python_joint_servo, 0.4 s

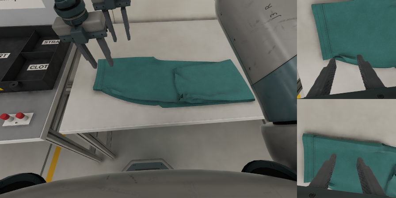R joints 110 -7 -110 54 -61 91 56, 665 88 152, -7 -10 -99, 1 -100 10, 50. L joints 119 40 -107 123 106 -74 79, 505 148 153, 8 -10 -99, 1 -99 10, 51. Torso joints 582. Base. Head -3 57. Camera 124 -2 493, 54 -3 -84, -5 -100 0
right.servo_j([1.914, -0.129, -1.918, 0.944, -1.060, 1.593, 0.983])
right.gripper.move(0.050)
left.servo_j([2.078, 0.702, -1.871, 2.144, 1.853, -1.287, 1.381])
left.gripper.move(0.051)
torso.move(0.582)
base.move(0.000, 0.000, 0.000)
head.move(-0.049, 0.999)

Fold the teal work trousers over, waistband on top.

right.servo_j([1.914, -0.128, -1.918, 0.945, -1.059, 1.592, 0.984])
left.servo_j([2.067, 0.628, -1.853, 2.130, 1.854, -1.271, 1.441])
base.move(0.001, 0.024, 0.000)
head.move(-0.052, 0.999)
